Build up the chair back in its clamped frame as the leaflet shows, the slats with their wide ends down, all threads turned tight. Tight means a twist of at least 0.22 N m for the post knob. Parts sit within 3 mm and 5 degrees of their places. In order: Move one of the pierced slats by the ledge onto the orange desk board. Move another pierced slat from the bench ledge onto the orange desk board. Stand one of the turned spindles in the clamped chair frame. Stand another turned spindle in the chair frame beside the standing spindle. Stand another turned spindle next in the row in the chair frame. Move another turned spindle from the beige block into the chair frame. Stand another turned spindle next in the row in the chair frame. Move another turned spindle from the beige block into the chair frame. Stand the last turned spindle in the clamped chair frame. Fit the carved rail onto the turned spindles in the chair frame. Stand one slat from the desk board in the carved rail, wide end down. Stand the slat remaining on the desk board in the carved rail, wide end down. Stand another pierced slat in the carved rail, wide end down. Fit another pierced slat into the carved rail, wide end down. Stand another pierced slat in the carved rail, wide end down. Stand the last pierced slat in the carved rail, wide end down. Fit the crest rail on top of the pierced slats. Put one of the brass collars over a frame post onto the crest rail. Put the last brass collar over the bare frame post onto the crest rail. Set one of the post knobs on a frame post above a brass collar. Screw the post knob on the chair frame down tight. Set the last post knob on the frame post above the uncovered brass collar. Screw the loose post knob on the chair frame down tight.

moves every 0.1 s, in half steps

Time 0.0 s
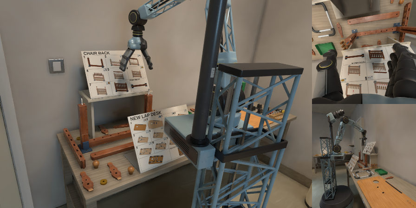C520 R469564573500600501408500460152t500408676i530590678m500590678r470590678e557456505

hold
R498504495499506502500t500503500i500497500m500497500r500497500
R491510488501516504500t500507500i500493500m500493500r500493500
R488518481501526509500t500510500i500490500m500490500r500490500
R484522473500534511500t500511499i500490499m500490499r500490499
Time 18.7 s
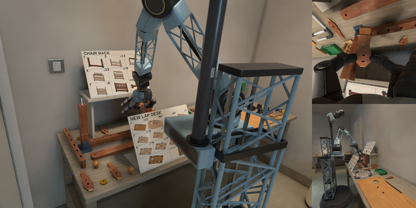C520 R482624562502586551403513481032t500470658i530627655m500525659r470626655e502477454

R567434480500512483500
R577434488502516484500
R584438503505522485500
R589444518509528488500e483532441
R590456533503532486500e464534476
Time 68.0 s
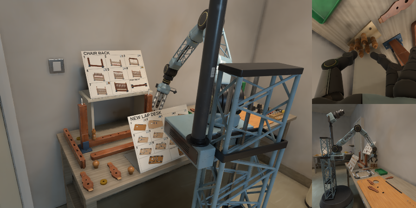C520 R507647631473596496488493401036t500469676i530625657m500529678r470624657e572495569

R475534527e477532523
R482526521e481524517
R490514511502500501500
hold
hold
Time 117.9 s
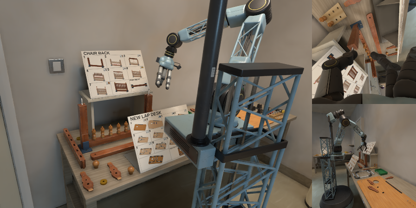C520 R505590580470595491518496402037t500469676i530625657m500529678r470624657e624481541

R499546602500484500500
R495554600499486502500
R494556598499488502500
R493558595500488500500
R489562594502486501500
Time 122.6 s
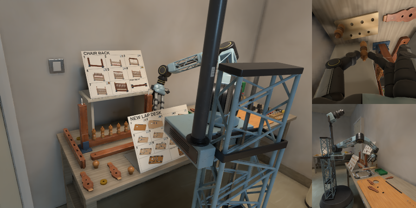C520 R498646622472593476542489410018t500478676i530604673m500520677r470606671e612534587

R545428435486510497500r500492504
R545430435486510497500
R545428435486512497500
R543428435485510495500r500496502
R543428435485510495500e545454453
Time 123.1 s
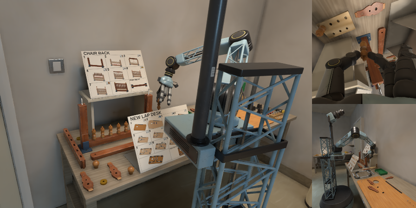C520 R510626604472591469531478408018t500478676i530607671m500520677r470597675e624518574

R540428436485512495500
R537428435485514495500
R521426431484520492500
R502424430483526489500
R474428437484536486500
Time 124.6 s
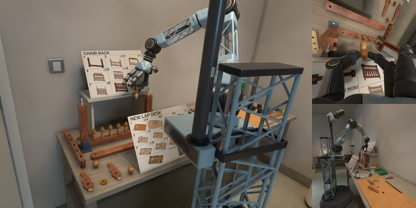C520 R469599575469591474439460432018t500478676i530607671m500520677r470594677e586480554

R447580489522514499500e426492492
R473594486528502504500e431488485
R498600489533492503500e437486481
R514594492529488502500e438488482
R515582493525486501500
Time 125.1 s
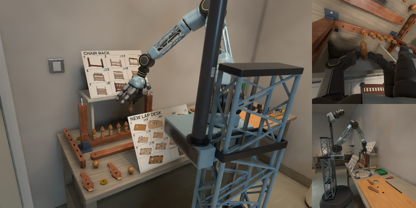C520 R463623572468595495438475425018t500478676i530607671m500520677r470594677e568479552

R515572495523486500500
R513558494519490501500
R511548493515492499500
R510544495513494498500
R508540496511494500500
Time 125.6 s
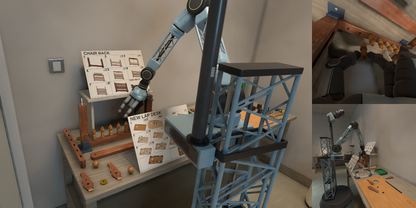C520 R466639571468594508445488417018t500478676i530607671m500520677r470594677e551477546

R506536496509494499500
R507534498509496499500
R505534498509496499500
R503532497507496498500
R503532499
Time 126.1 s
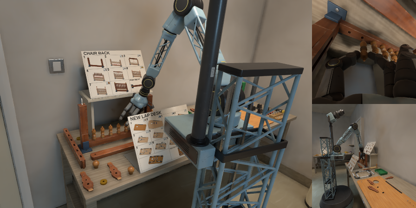C520 R467648570468594513449494414018t500478676i530607671m500520677r470594677e534478539

R502522501503500499500
hold
hold
hold
hold
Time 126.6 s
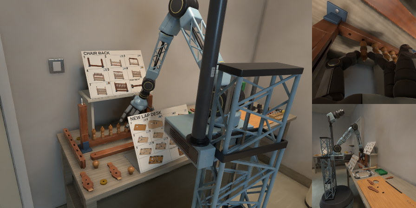C520 R467651570468594514449495414018t500478676i530607671m500520677r470594677e529479537

R500504500
R501506503
R501508503
R502508501
R500510500
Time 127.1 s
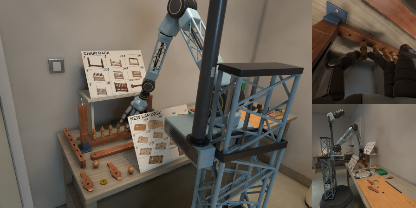C520 R467653570468594514450495414018t500478676i530607671m500520677r470594677e527480538

R500510500
R500510500
R500510500
R500512500
R500512500
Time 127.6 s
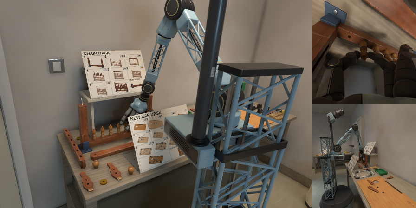C520 R467656571468594514450495414018t500478676i530607671m500520677r470594677e524482538

R500512500
R500510500
R500498500
hold
hold
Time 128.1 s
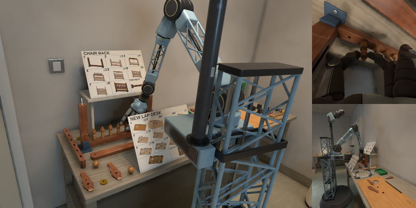C520 R467656571468594514450495414018t500478676i530607671m500520677r470594677e523483538

hold
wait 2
Rt500508497m500489496
Rt500502499i500501500m500497499
Rt500499500m500501500
hold
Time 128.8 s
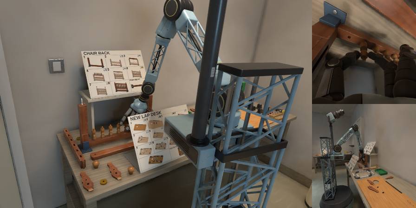C520 R467656571468594514450495414021t500477676i530607671m500522678r470594677e523483538

Rt500499500
R500498500t500499500i500499501m500501500
R500480500t500496500i500500501m500503500
R502458501t500492500i500506496m500508500r500511494
R503440499t500493500i500509494m500506500r500517491
R502432501i500507495r500517490
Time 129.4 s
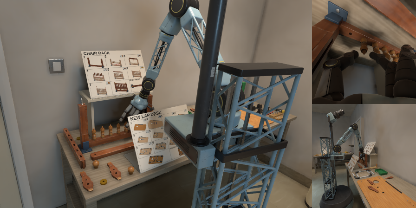C520 R467648570468594514449496414033t500471676i530611668m500527678r470603673e532478537

R499428502i500510492r500516489
R500426500r500514489e580468495
R500426500r500512491e576472491
R497426501500498500500i500505496
R498424506499498497500i500505496
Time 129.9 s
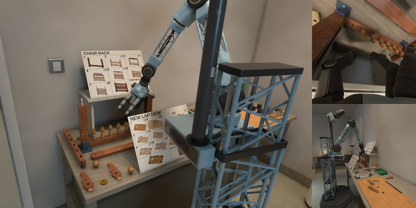C520 R467628571468594514450496414036t500469676i530619662m500528678r470624658e553469534

R498422506497498497500i500505496r500501499
R494414511498498495500i500503497
R491404518498496493500
R487400525497494490500
R484402532494492487500r500502498
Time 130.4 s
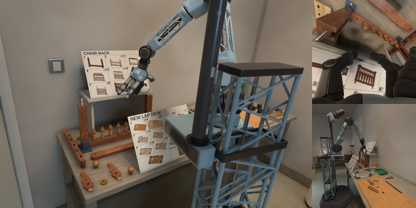C520 R466603575473596512452498412036t500469676i530624657m500528678r470623659e567464530

R480406544492490482500
R478414556491488478500e496526547
R497430567487480478500e504540572
R526452575481472482500r500503497
R556484567479470494500
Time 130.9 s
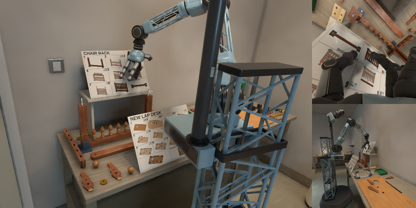C520 R465582589490599499467495406036t500469676i530624657m500528678r470623659e570471542

R576514549480472503500
R588532534483474511500
R592542527484476515500
R591548525485478518500
R589554524486480520500
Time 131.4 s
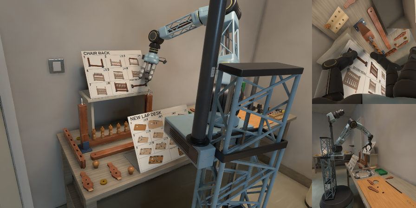C520 R488590599482596480493478403036t500469676i530624657m500528678r470622659e592481554

R583562528489480519500
R576568536491482518500
R561574543496484518500
R545580551501486515500
R526582556504488512500
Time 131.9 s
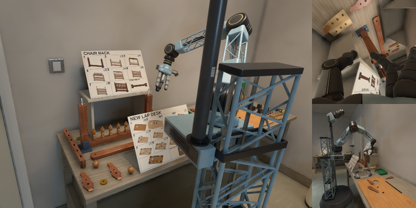C520 R506610609470591470513473405036t500469676i530624657m500528678r470622659e614500566

R512584562507492509500
R496582563511494506500
R484580562512496502500
R472578564515500501500
R469576563515502499500
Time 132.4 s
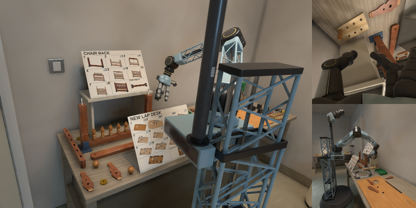C520 R505632626467591475520481404036t500469676i530624657m500528678r470622659e612518579

R470568559515502499500
R470562553515500501500
R475554546513500500500
R479544541513502500500
R481536534511502500500
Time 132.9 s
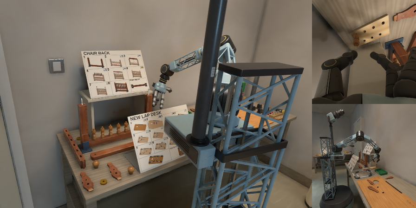C520 R498649640467593485521492402036t500469676i530624657m500528678r470622659e603529587

R487528525
R489518517504500499500
hold
hold
hold
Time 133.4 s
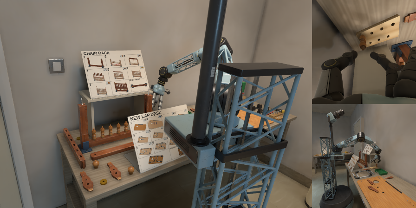C520 R496653643467594488521495402036t500469676i530624657m500528678r470622659e600532589

R500502500
R500514500
R500528500502502501500e502518507
R499536502
R499536502
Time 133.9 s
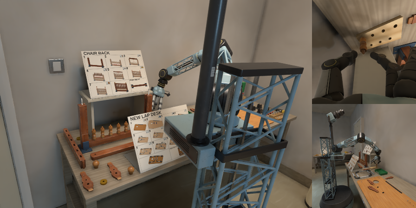C520 R496659644467594489520496402036t500469676i530624657m500528678r470622659e600535590

R500530500
R500524500
R500514500
hold
hold
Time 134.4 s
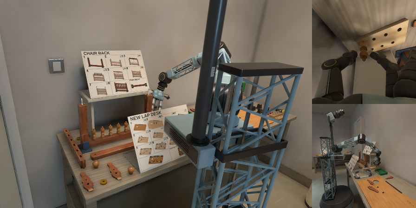C520 R496664644467594489520496402036t500469676i530624657m500528678r470622659e599538591

hold
Rt500504500m500497500r500502498
Rt500507500m500494500
Rt500510500m500491500
Rt500502500m500498500
Rt500505498i500497503m500492498r500501499
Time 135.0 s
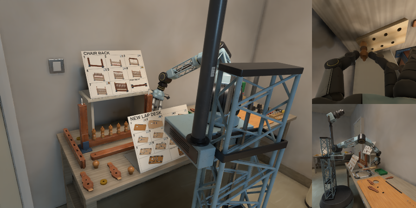C520 R496664644467594489520496402023t500476676i530624657m500522678r470621660e599538591

Rt500502499i500500501m500497499r500503497
Rt500507498i500496504m500491497r500501499
Rt500510497i500494505m500486495r500497502
R501490498501500498500t500511496i500491507m500484494r500494505
R504472495t500510497i500492507r500493505
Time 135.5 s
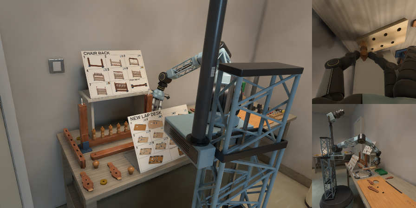C520 R496663644467594489520496402019t500477675i530618663m500520677r470615665e599537591

R516464478501502498500i500492506r500495504
R535470455499504496500t500510497i500492505r500496503
R549476437499504491500i500492505r500495504
R555474424500506489500i500493505r500497502
R552470415500512489500i500492505
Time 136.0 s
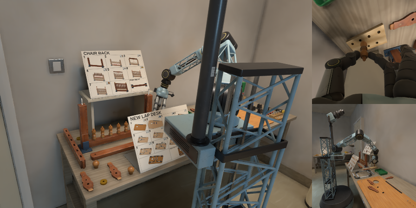C520 R506655631472596491516496401019t500478675i530607671m500520677r470608670e604521583

R544464409500520489500i500495503r500499500
R530460407498528489500i500501499r500499501e498408442
R520456403498536489500i500501499r500498501e504422442
R513454407497540490500i500499500r500496502e507432445
R505452410498542493500r500498501e503436446
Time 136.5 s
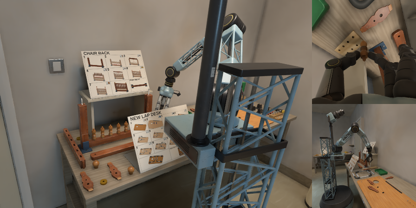C520 R514644606479598498486495401019t500478675i530602673m500520677r470605672e604497567

R497456414500542494500i500496502r500497501e490436445
R493458421500542494500i500496502r500497502e474434444
R489462426499544496500e462436441
R483468430501546496500i500497501r500496502e443434435
R480474433501548496500i500498501r500499500e423434430
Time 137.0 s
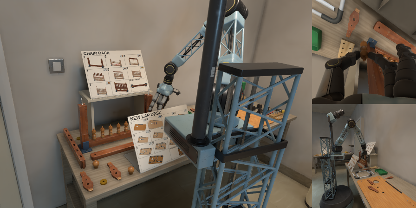C520 R512633585484598508447498415019t500478675i530597675m500520677r470601674e595478550

R474484444501546498500e416444438
R471492456503544499500i500498501r500499500e428464457
R470500466504542499500r500497501e442482477
R467506475504540499500e447496493
R463512480504538499500r500496501e449504505
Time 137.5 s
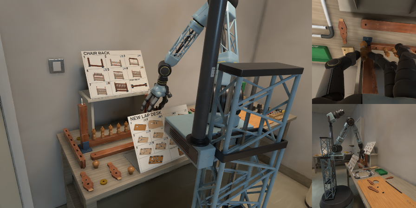C520 R504631573490598516417501444019t500478675i530595676m500520677r470597675e575469539

R458518487504538501500e449514518
R456524492506538502500e449522528
R452530497508540503500e448530537
R448534502508542503500e436534534
R445536504509542503500e424534528
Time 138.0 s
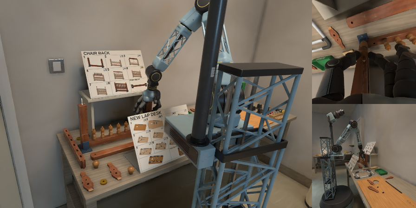C520 R491638572496597524402502478019t500478675i530595676m500520677r470594676e560475547

R445536505509542505500
R448536509509540505500
R457532514511536506500e427528507
R466528517511532506500e436522500
R476524519507524505500
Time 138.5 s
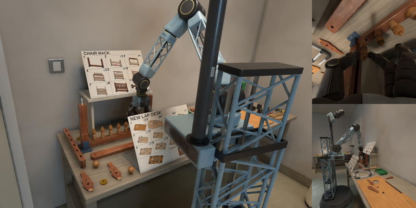C520 R479648575502595532401498514019t500478675i530595676m500520677r470594676e541484551

R489524519505516504500
R497518514504508501500
hold
R500500500
hold
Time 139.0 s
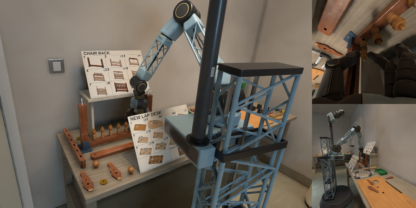C520 R477651578504594534402496521019t500478675i530595676m500520677r470594676e537487553

hold
R500502500
R500504500
R500506500
R501508498
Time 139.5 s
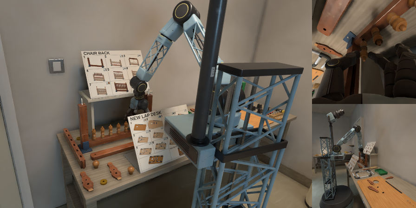C520 R477652578504594534402496521019t500478675i530595676m500520677r470594676e536488553

R503510499
R502510501
R500510500
R500510500
R500512500
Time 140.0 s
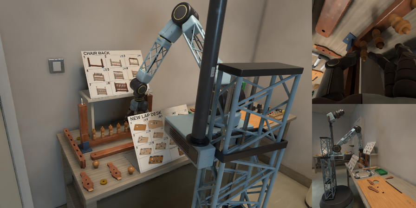C520 R477655578504594534402496521019t500478675i530595676m500520677r470594676e535490554

R500512500
R500510500
R500510500
R500508500
R500498500
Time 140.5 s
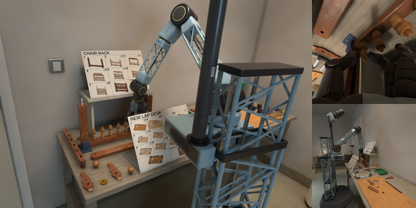C520 R477657578504594534402496521019t500478675i530595676m500520677r470594676e533491555

hold
hold
hold
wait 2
R500500500500502500500t500505498m500491497
Rt500501500m500499500
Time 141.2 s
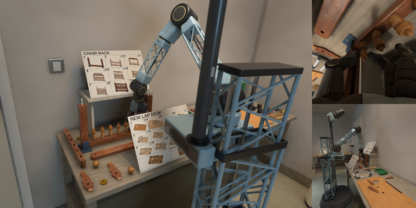C520 R477657578504594534402496522019t500478675i530595676m500520677r470594676e533491555

Rt500499500m500501500
R502500501500498500500
Rt500499500m500501500
R500498500t500499500
R500482500t500495500i500502499m500504500r500502499
